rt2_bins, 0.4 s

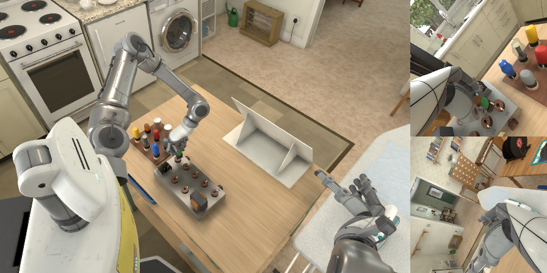R 616 -39 604, 5 99 -10, 89 -9 -44, 104, tips 9 -10 133, 25 112 135, 7 113 135, -11 113 131. L 310 468 136, 4 -13 -99, 96 27 0, 19, tips 16 -34 134, 26 -69 135, 7 -69 135, -11 -47 60. Camera 250 -283 1116, 15 63 -76, 98 -22 1

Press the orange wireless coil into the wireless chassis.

0 128 128 128 128 128 128 0 128 128 128 128 128 128 128 128 128 128 128 128 127 98 132 128 127 70 246 128 128 128 128 129 127 128 128 128 128 128 128
